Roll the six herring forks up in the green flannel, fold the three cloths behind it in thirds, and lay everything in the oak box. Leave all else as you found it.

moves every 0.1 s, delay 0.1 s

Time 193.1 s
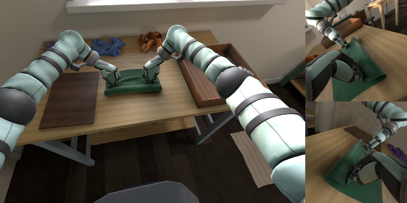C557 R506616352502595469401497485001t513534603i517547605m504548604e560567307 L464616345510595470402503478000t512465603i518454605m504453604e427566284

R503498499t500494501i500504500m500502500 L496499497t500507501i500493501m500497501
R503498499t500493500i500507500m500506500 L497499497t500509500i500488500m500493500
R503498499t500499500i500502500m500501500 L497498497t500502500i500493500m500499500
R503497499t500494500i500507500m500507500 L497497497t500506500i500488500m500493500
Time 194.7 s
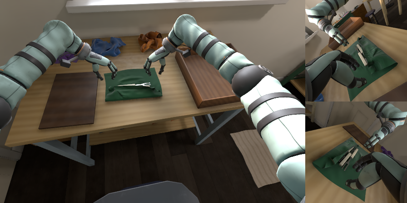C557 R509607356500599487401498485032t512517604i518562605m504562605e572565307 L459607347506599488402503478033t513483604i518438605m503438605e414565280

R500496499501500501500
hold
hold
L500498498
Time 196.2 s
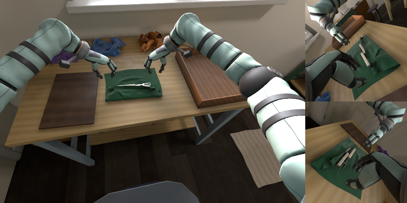C557 R509605356499600493400498491031t513517604i518562605m504561605e577565306 L459605347505600493404502473031t513483604i518439605m503438605e410564277

R497499491502516500500t500504500i500497500m500498500 L507499494502483502500t500497500i500501500
R497499491502516499500t500501500i500499500m500499500 L507498493502484502500t500494499i500505500m500503500
R498498491502515499500t500499500 L507498494502485501500t500499500i500499500m500501500
R498498491502514500500t500499500 L506499494502485501500t500501500i500501500
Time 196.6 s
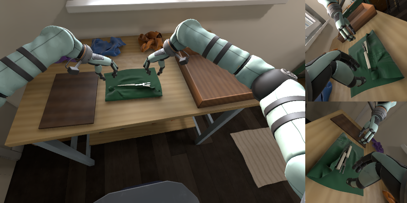C557 R508605353499600496401499514026t513521604i518559605m504560605e585564303 L462605345503600497413501450026t513479604i518440605m503440605e403565274

R498499491502514500500 L506499494501485501500
R497499491502514499500 L506499495501486501500
R497499492501514499500 L506499495501487501500
R497498492501514500500 L506499495500487501500
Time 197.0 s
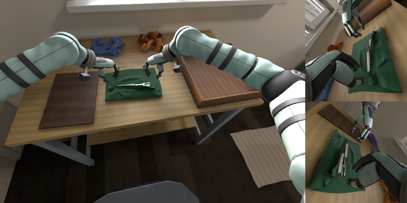C557 R507605350499600500407500535026t513520604i518559605m504559605e590563302 L465605343502600499427501432026t513480604i518441605m503441605e400564272

R498498492501513500500 L505498495500488501500
R498499491500513500500 L505499495500489500500
R498499491500513500500 L505500495500489500500
R498500492500513500500 L505501496500489500500
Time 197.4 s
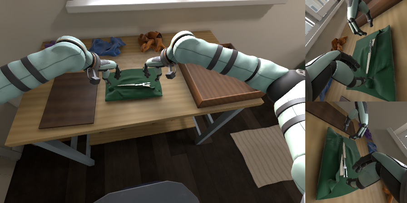C557 R506605347500600501416499554026t513520604i518559605m504559605e592562301 L467605342501600500441500419026t513480604i518441605m503441605e399563272

R498502492500512500500 L505502496500490500500
R497503492500512500500 L505503495500491500500
R497504492500512500500 L504504496500492500500
R498505491500511500500 L504504496500492500500
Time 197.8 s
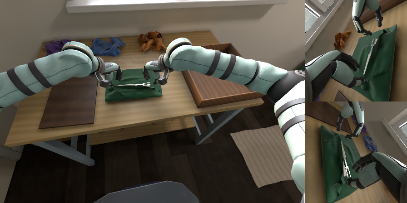C557 R505606343500600501428499569026t513520604i518559605m504559605e592563301 L469607340501600500454500411026t513480604i518441605m503441605e400564272

R499504493500508500500 L503504497500494500500
R499502495500506500500 L502502497500496500500
L501500498
R500499498
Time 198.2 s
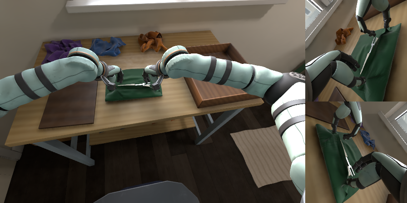C557 R504608341500600501438499578026t513520604i518559605m504559605e591565301 L470609339501600500463500407026t513480604i518441605m503441605e402565273

hold
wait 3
R499499499
R499499500
hold
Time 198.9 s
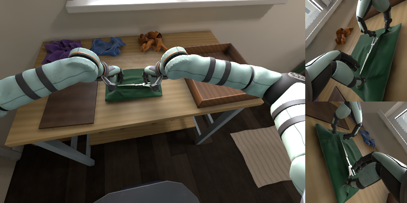C557 R504609341500600501438499578026t513520604i518559605m504559605e591565301 L471609339501600500463500407026t513480604i518441605m503441605e402565273

hold
hold
R500500498 L500500499
R500502498 L500502499
R500503499 L501504499
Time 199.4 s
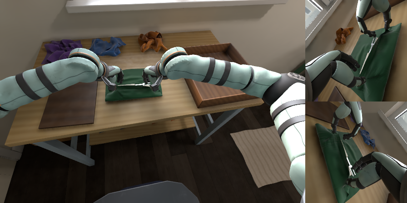C557 R504609341500600501438499578026t513520604i518559605m504559605e591565301 L471610339501600500463500407026t513480604i518441605m503441605e402565273

R500504499 L501504500
R499504499 L500504500
R499504499 L500504499
R500504498 L500504499
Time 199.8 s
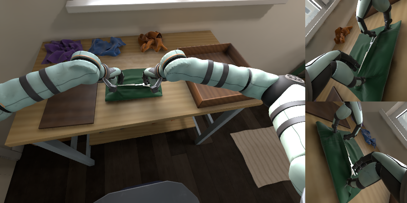C557 R504612341500600501438499578026t513520604i518559605m504559605e590566301 L471612340501600500463500407026t513480604i518441605m503441605e402567273

R500504498 L500504500
R500503499 L501504500
R500502499 L501503499
L500500499
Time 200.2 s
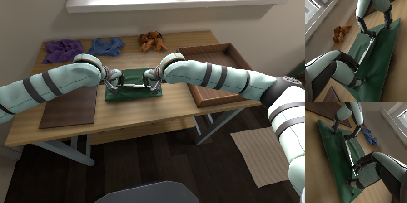C557 R504614341500600501438499578026t513520604i518559605m504559605e590568300 L471614340501600500463500407026t513480604i518441605m503441605e403568272

hold
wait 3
Rt500504500i500496500m500496500 L500499498t500497500i500503500m500504500
R500498498t500505500i500495500m500495500 L500499497t500496500i500504500m500505500
Rm500495500 Lt500496500m500505500
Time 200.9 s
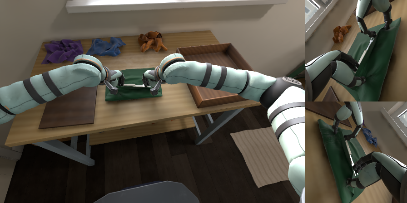C557 R504614341500600501438499578023t513521604i518557605m504558605e590568300 L471615340501600500463500407024t513479604i518443605m503443605e403569272

Rt500504500i500495500m500495500 Lt500496500i500504500m500505500
Rt500504500i500495500m500495500 Lt500496500i500504500m500505500
Rt500504500i500495500m500495500 Lm500505500
Rt500504500i500495500m500495500 Lt500496500m500505500
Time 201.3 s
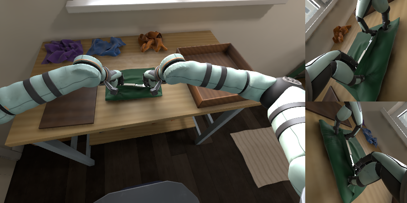C557 R504614340500600501438499578012t513526605i518551605m504552605e590568300 L471615339501600500463500407015t513475604i518447605m503449605e403569272

Rt500505500i500495500m500495500 Lt500496500i500499500m500505500
Rt500505500i500500499m500495500 L500499499t500495500i500498500m500500499
Rt500505500i500501500m500495500 Lt500495500m500498500
Rt500505500m500495500 Lt500495500
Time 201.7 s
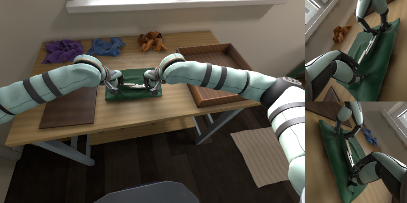C557 R504614340500600501438499578003t513531605i518548605m504546605e590568300 L471614340501600500463500407009t513471605i518447605m503453605e403569272

Rt500505500m500495500 Lt500495500m500498501
Rt500506500m500495500 Lt500495500
Rt500506500m500495500 Lt500495500
Rt500506499i500498499m500498499 Lt500495500
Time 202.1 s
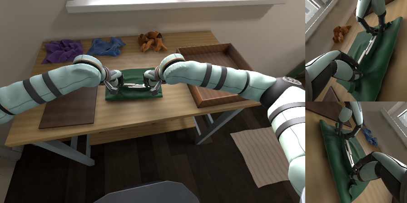C557 R504614340500600501438499578000t513535605i518550606m503541606e590568300 L471615339501600500463500407005t513466605i518446605m503451605e403569272

Rt500507497i499494498m500497498 L500498498t500495500
R500497498t500511496i499490498m500494497 L500497498
R500495497t500508498i500493499m500495498 L501495497t500494497i500504499m500503499
R500494497 L501493496t500492497i500506499m500505499
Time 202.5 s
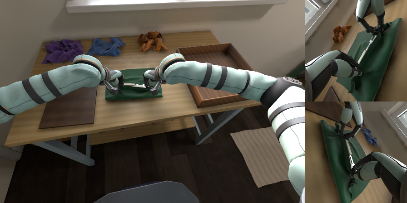C557 R504614340500600501438499578000t513537605i517547606m503540606e590568300 L471614339501600500463500407001t513461605i518446605m503450605e403568272

R500493496 L501492496t500492497i500507499m500505499
R501493496t500509497i499493498 L500493496t500493498
R501493497 L500493495t501492497
R500494497t500509497 L501493495t501491497i499506498m500504498
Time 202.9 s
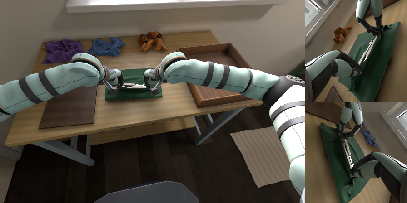C557 R504611339500600501438499578000t514538605i518547606m503538606e591567300 L471612338501600500463500407000t513459604i518449605m503453605e402567272

R500494497 L501494496m500505498
R500495497t500510497 L500495497t501490496i499507498
Ri499492497m501497498 L500496498i500507498
hold
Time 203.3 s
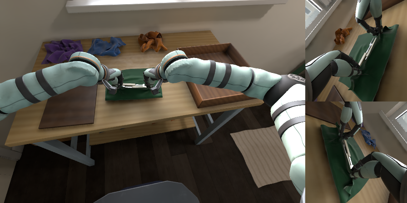C557 R504610338500600501438499578000t513538605i518547606m503538605e591566300 L471610337501600500463500407000t513459604i517448605m503454605e401566272

R501498499t500511496
Lt501489496i500508498
hold
Ri500491497
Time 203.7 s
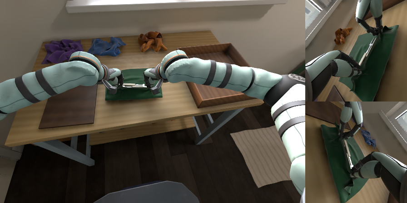C557 R504610338500600501438499578000t513538605i517547606m503539606e591566300 L471610336501600500463500407000t513459604i518449605m503455605e401566272

Rt500512496 Lt501488495i499508497m501504498
Rm500496498
Li499509497
hold
hold
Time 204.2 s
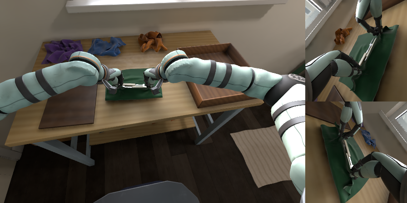C557 R504610338500600501438499578000t514538605i519547606m503537605e591566300 L471610336501600500463500407000t513459604i518449605m503455605e401566272

Rt500513496
Ri498490496
R500496498t500513495 L500496497
R500494496m501497499 L500494494
R501492495t500514495 L501492492
R501491493i500489496 L502490490
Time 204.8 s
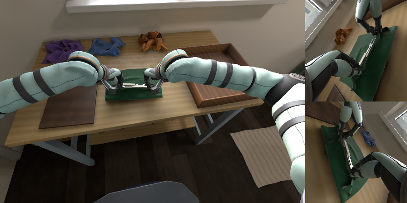C557 R505608337500600501438499578000t513538605i517547606m503537605e592565300 L471608335501600500463500407000t513459604i518449605m503455605e401566272

R501492492m501497498 L502491489
R501494491 L502492488
R501495491 L502495488501500500500
R502497490t500515495 L502497487
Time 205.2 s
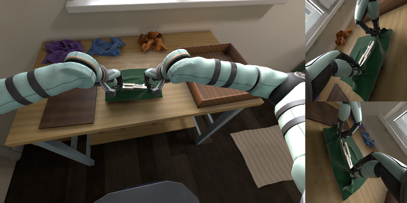C557 R505606334500600501438499578000t514539605i519547606m504537605e593564300 L472605331501600500463500407000t513459604i518449605m503455605e399564271

R502498489502500502500 L502498486503500499500
R502499488504500503500 L502499486505500498500
R503499487505500504500 L502499486506500498500
R503499486506500504500 L502499486506500497500
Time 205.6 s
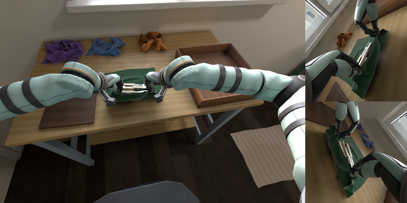C557 R506606330496600505438494578000t515539605i519547606m504538605e595565299 L473605325503600506463506407000t513459604i518449605m503455605e397565269

R503499487505500504500 L502499486506500497500
R502500488505500504500 L502500486506500498500
R502502489505500504500 L502501487505500498500e496506492
R502503489504500503500 L502503487504500498500
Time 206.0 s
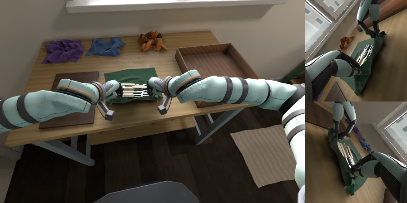C557 R507606325490599513439484577000t515539605i519547606m504538605e600568295 L474606320506599515463516408000t513459604i518449605m503455605e394570264

R502505489504500503500 L502506487504500498500
R502507489504500503500 L502507488505500498500
R502507490503500503500e505508493 L502507489504500498500
R502507490503500502500 L501508490504500499500
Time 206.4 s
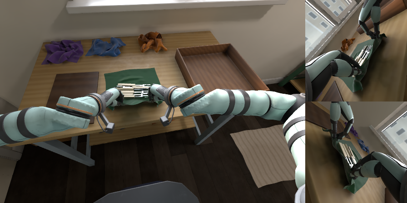C557 R507609321485597519440476576000t515539605i519547606m504538605e602573291 L475609315509597522464524410000t513459604i518449605m503455605e392574260

R502507491503500502500 L501508490503500499500
R501507491502500502500 L502508490503500499500
R501508492502500502500 L502508491503500499500
R502509492502500502500 L501508492503500499500
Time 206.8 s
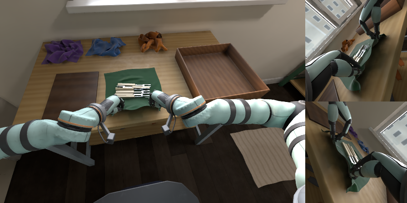C557 R508613317482596522441471575000t515539605i519547606m504538605e604577288 L476613311511596526465529411000t513459604i518449605m503455605e392579256

R502507494502500501500 L501507493
R501504495 L501505495
R500502497 L500502497
hold
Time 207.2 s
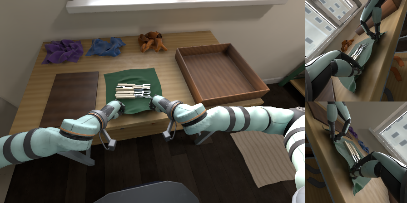C557 R509616315481595525441469575000t515539605i519547606m504538605e606580285 L476616309512595528465531412000t513459604i518449605m503455605e392583253

L500499499
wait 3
R501500497 L499500497
R503501496 L498501495i499508497
R503500496t499507497i498494497m500502499 Lt500495498i499505498m500500499
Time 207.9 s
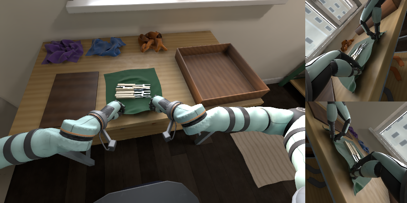C557 R509616315481595525441469575000t515539605i519547606m504538605e606581284 L476616309512595528465531412000t513459604i518449605m503455605e391583252

Rt499503498i499493498 L500498497t500502500i499506499m500501500
R500495498498500499500t498492500i499500499m500509500 L500495498498500500500t499513500i500499500m500494500
R500491499496500497500t499496500i499496499m500505501 L500491499496500502500t499521500i500493500m500487501
R500486500494500495500t498491500i499501499m500511502 L501486499493500503500t499522499i500489500m500484500e503483517
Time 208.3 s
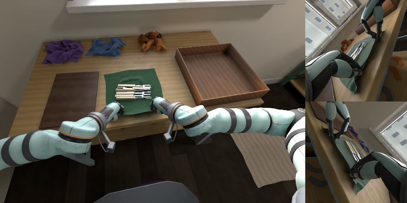C557 R509616314482595523441470575000t514538605i518547606m504539604e606580284 L476616308511596527465529411000t513462605i517450605m503454605e391583252

R499482499492500493500t498487499i499507499m500515501 L501483499490500504500t500513499i500492500m500491500
R499487499494500495500t499485500i500515499m500514500 L500487499493500503500t500505500i500497500m500497500
Ri500513500m500511500
Ri500508500 Lt500499501i500501500
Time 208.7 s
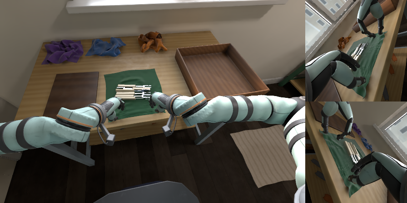C557 R509611314489598514439482577015t512526604i517552605m504554605e603574290 L476611307507598516464518409028t513481604i518441605m503441605e392576259

hold
R501498499 L501498500t500499500
R505496501500496499500 L501495505499498500500
R510493502499492499500i500499501 L501491510498495500500
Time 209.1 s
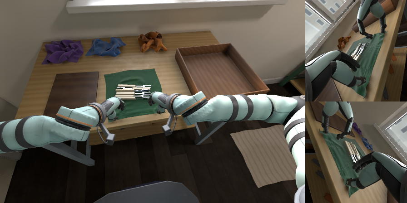C557 R510611314489598514439483577028t512519605i517560605m504560605e603574290 L476611308507598516464518409026t513480605i518442605m503441605e392576259

R515491504497487498500 L501487517497492501500
R519490505497484497500i500499500 L502485522497490502500
R520489506497483497500 L503486523497490501500
R519489505497483497500 L503488523497490501500
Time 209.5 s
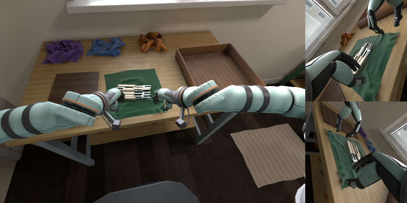C557 R516608316491599509425487565028t512519605i517559606m504560605e611563288 L476606315504599512474513404026t513480604i518442605m503441605e397573265

R518491505498484497500 L503492523497489501500
R516493504499484497500 L503494523497489500500
R515494504499485498500 L503497524497490500500
R514495504499485498500i500501500 L504499524497490500500
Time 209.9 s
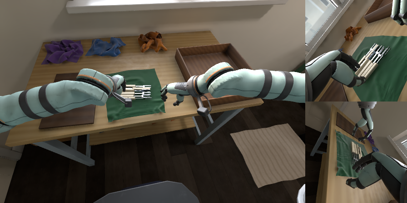C557 R524605318493600504411492545028t512519605i517559605m504560605e617551285 L477603325501600507490508401026t513480604i518442605m503441605e404570273

R512496503499485497500 L504502523498490500500
R511496502500486498500m500501500 L505504523498490500500t500499500
R511497502500486498500 L505507524498489500500m500501500
R510497502500487498500t500499500 L505508523498490500500
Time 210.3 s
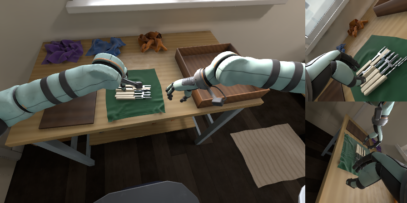C557 R530603320496600502403495525028t512519605i517560605m504560605e619546283 L479604336501600503505503400026t513480604i518442605m503441605e413569278

R506497501500490499500 L504508518499492500500i500501500
R504498499500493499500 L503506513500495500500
R501498499500496500500 L501503506500497500500
hold
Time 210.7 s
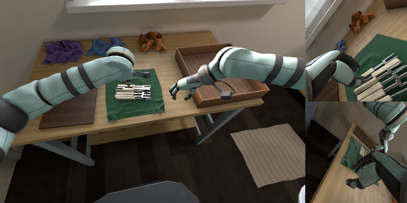C557 R533603320497600501400497509029t512518605i517560605m504561605e619546282 L481608345500600500517500402024t513479604i518442605m503442605e422570281

hold
hold
L500498499
hold
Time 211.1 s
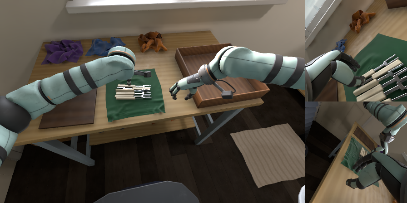C557 R533603321497600501400497508030t512518605i517560605m504561605e619547282 L481609345500600500518500402024t513479604i518443605m503442605e422570282

L499500499501502500500t500496499i500503499m500501499
L498503500501505500500t500499500i500501500m500501500
L498504500500505499500t500497500i500502500
L499504500500505499500t500500501i500500501m500501501
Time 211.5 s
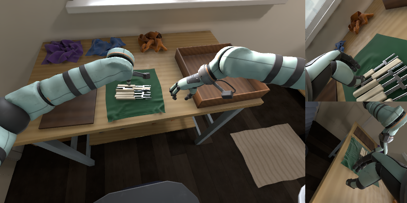C557 R533603321497600501400497508030t512518605i517560605m504561605e619547282 L481610346500600500514500401021t513477604i518444605m503443605e422571281

L499504500500505500500t500498500i500501500m500501500
L499503500500505500500t500501500
L499503500500504500500m500501500
L498504499500503500500t500501500
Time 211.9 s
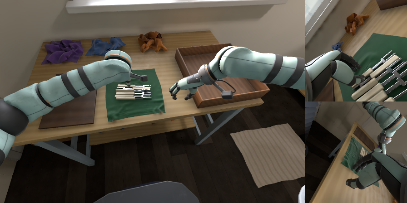C557 R533603321497600501400497508030t512518605i517560605m504561605e619547282 L481612346500600500507500400019t513476604i517445605m503444605e420571280

L498504499500502500500
L499503499
L500502499
L500502499
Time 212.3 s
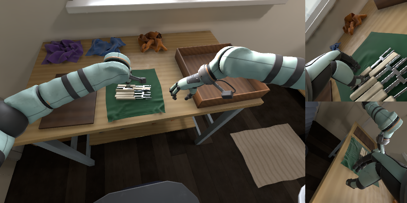C557 R533603321497600501400497508030t512518605i517560605m504561605e619547282 L481615346500600500504500400020t513477604i517445605m503444605e420572280

L499502499
hold
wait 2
L500499498
L500499499
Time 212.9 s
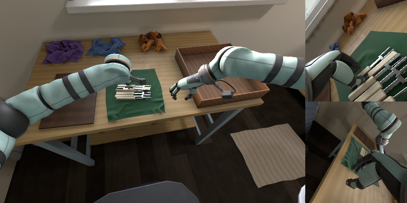C557 R533603321497600501400497508030t512518605i517560605m504561605e619547282 L481616346500600500504500400020t513477604i517445605m503444605e420573280

L499498501
L499498503
L499498503
L499498503
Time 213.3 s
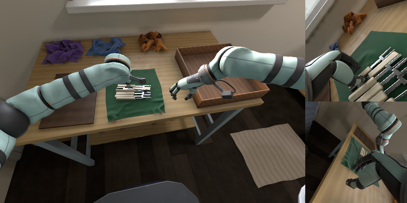C557 R533603321497600501400497508030t512518605i517560605m504561605e619547282 L481616347500600500504500400020t513477604i517445605m503444605e421573280

L499499502
L500499501
L500498501
hold
